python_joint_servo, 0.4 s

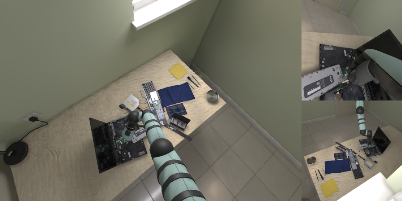R joints 17 31 30 -72 -63 -75, 407 26 874, 16 -2 -99, -50 86 -10, 0, tips 15 38 124, 21 53 126, 5 50 124, -12 43 55, -28 40 51. Torso joints 596. Base. Camera 246 -34 1777, 30 -22 -93, -59 -81 0
arm.servo_j([0.300, 0.539, 0.517, -1.251, -1.105, -1.309])
arm.gripper.move(0.000)
arm.move_thumb(0.015, 0.038, 0.124)
arm.move_index(0.021, 0.053, 0.126)
arm.move_middle(0.005, 0.050, 0.124)
arm.move_ring(-0.012, 0.043, 0.055)
arm.move_little(-0.028, 0.040, 0.051)
torso.move(0.596)
base.move(0.000, 0.000, 0.000)

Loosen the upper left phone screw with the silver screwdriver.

arm.servo_j([0.332, 0.521, 0.557, -1.297, -1.059, -1.189])
arm.move_thumb(0.015, 0.049, 0.120)
arm.move_index(0.020, 0.044, 0.122)
arm.move_middle(0.005, 0.048, 0.123)
arm.move_ring(-0.012, 0.042, 0.056)
arm.move_little(-0.027, 0.040, 0.051)
